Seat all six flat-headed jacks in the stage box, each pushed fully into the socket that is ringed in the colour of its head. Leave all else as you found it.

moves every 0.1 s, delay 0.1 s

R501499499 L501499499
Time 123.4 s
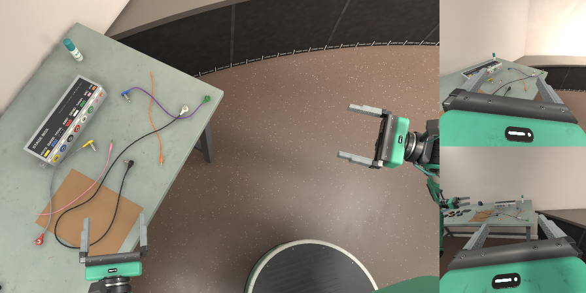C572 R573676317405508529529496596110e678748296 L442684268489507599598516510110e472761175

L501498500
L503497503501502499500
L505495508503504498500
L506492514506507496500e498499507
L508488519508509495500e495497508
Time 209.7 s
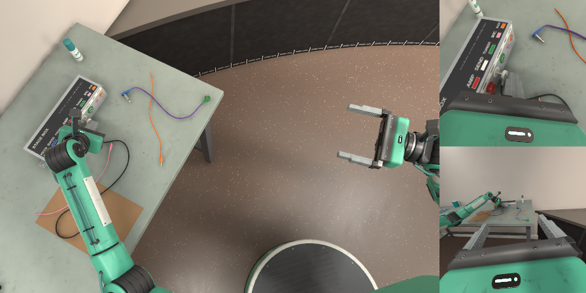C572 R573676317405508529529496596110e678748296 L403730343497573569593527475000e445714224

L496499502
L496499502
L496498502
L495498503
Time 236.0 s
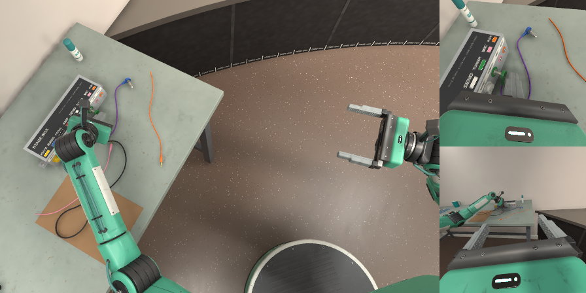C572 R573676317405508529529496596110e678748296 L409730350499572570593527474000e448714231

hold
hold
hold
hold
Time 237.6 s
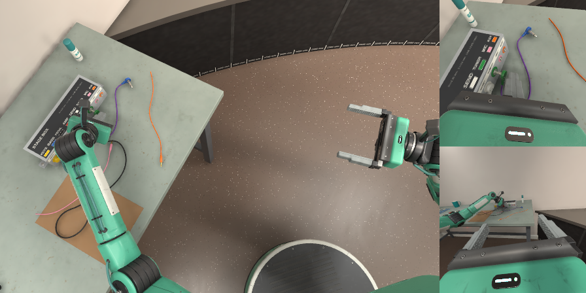C572 R573676317405508529529496596110e678748296 L408730350499572570593527474000e448714231

L500499500
L498499500
L497498501
L497498501
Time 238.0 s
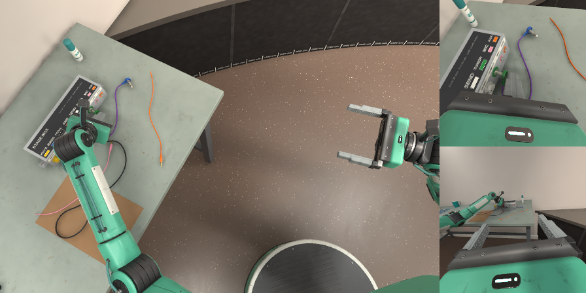C572 R573676317405508529529496596110e678748296 L408730350499572570593527474000e448714231

L497499502
L497499502
L495498502
L495499503
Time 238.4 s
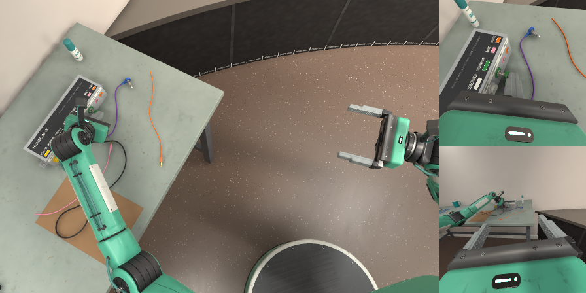C572 R573676317405508529529496596110e678748296 L406730351499572570593526474000e449713233

L495499502
L495499502
L494499503
L493499504
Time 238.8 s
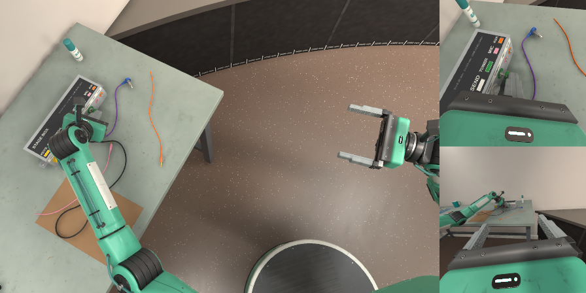C572 R573676317405508529529496596110e678748296 L405730352500572569593526473000e450712235

L492499504
L493499504
L494499503
L494499503
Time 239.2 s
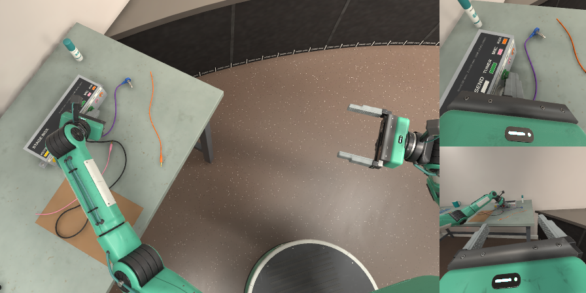C572 R573676317405508529529496596110e678748296 L403730353500572569593526473000e450710237

L494499503
L494499503
hold
hold
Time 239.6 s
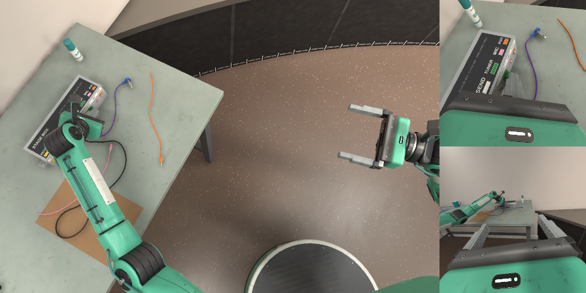C572 R573676317405508529529496596110e678748296 L402730353500573569593525473000e451709238

hold
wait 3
L498499501
L501499499501499502500
L507496497501501505500
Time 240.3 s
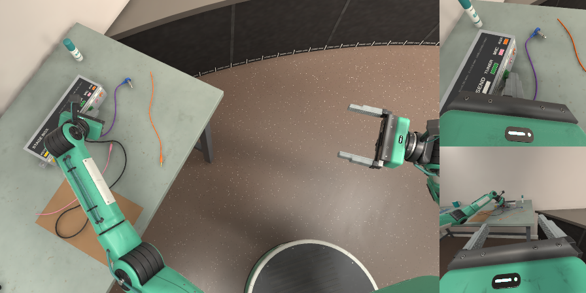C572 R573676317405508529529496596110e678748296 L402730353500572569593526473000e451709238

L513491496500505509520
L516484498499511514500
L515478501498516519500
L513477505497518522500
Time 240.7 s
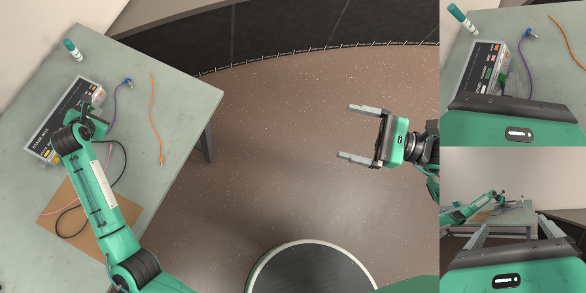C572 R573676317405508529529496596110e678748296 L407726353496573568584539463000e449711234

L513479508496519523500e500484509
L514482510495520523500
L513484510495520523500
L514487512495520522500
